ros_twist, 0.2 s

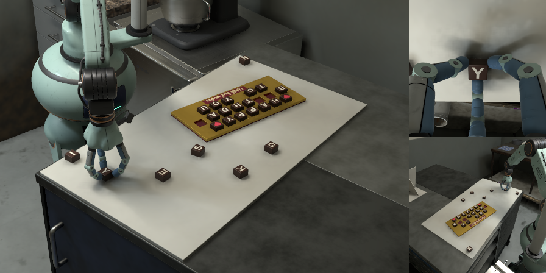R 515 -190 951, -1 1 -100, 98 -19 -1, 31, tips 0 -22 146, 21 12 146, -20 12 146. Base. Camera 1744 -713 1962, -69 46 -56, 54 84 3

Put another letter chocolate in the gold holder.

twist: {linear: {x: 0.000, y: 0.000, z: 0.000}, angular: {x: 0.00, y: 0.00, z: 0.00}}
gripper: {position: 0.016}
thumb: {thumb_x: 0.000, thumb_y: -0.005, thumb_z: 0.001}
index: {index_x: 0.006, index_y: 0.001, index_z: 0.006}
middle: {middle_x: -0.006, middle_y: 0.002, middle_z: 0.003}
cmd_vel: {linear: {x: 0.000, y: 0.000}, angular: {z: 0.00}}
